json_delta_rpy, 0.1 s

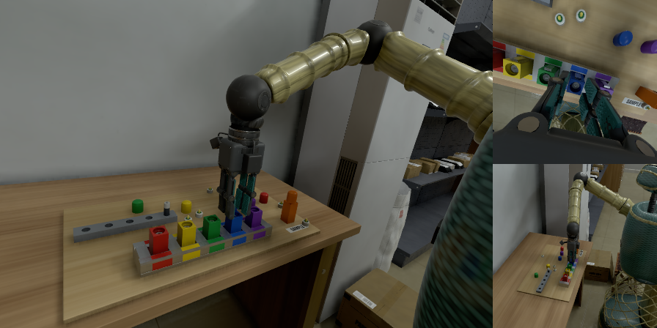R 531 118 100, 0 0 -100, -11 -99 0, 30. Camera 162 448 355, 69 -65 -30, -65 -75 13

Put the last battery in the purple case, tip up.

{"arm": {"position": {"x": 13.7, "y": 8.2, "z": 2.9}}}
